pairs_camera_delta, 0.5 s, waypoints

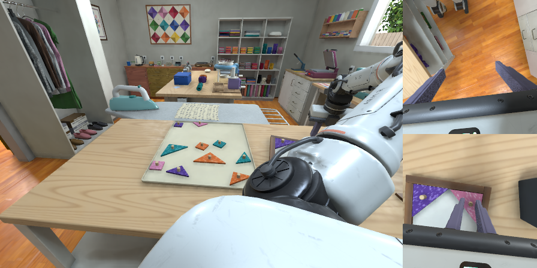R 484 36 680, 8 75 66, 93 19 -32, 27. L -459 98 -61, 0 87 50, -37 46 -80, 128. Base. Head -68 30. Camera 417, 0 -87 -50

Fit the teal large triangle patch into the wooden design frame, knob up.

R: position x=-175 y=-37 z=+41 rotation rx=+7.3 ry=-25.0 rz=-15.2 | L: position x=+0 y=+0 z=+0 | base forward=+0 left=+0 turn_left=+0.0
